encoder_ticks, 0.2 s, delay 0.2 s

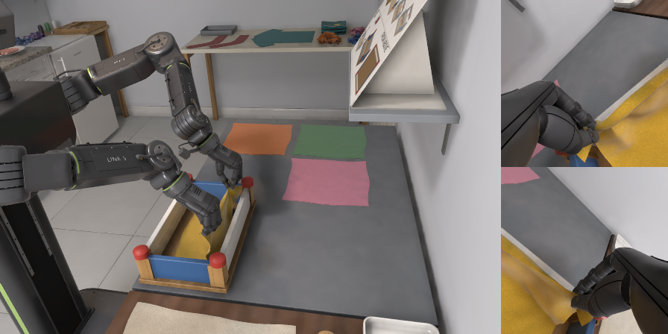R joints 112 28 -121 102 65 -58 85, 574 -83 131, -1 0 -100, 100 0 -1, 0, tips 13 33 105, 18 44 106, 4 42 105, -11 38 102, -23 40 92. L joints 111 30 -122 102 63 -56 85, 578 100 121, 0 0 -100, -100 -1 0, 0, tips 14 -31 104, 19 -42 106, 2 -37 105, -11 -38 103, -24 -40 92. Torso joints 645. Base. Camera 859 -742 713, -22 83 -52, 97 21 -7
3318,2365,674,3209,2792,1393,3017,0,13,33,105,18,44,106,4,42,105,-11,38,102,-23,40,92,3312,2388,655,3212,2770,1413,3019,0,14,-31,104,19,-42,106,2,-37,105,-11,-38,103,-24,-40,92,645,0,0,2048

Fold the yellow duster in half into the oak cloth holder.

3298,2344,684,3131,2816,1413,2961,0,17,64,88,16,25,97,4,36,101,-11,38,102,-23,40,92,3291,2370,662,3147,2784,1433,2980,0,17,-60,90,15,-23,96,5,-30,101,-11,-39,103,-23,-40,92,645,0,0,2048
